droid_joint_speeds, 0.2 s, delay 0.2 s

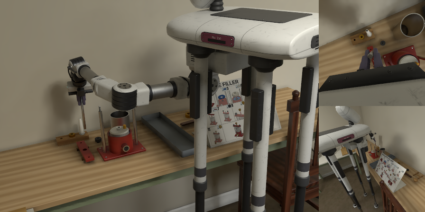R joints -84 93 82 93 81 76 18, 749 296 237, 35 -16 -92, -44 -90 -1, 11. Torso joints 670. Base. Camera -789 1124 894, 70 -60 -38, -66 -75 -5

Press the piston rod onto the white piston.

[-0.55, 0.03, -0.31, 0.88, -0.11, 0.12, -0.52, 1.00, 0.003, 0.000, 0.000, 0.00]
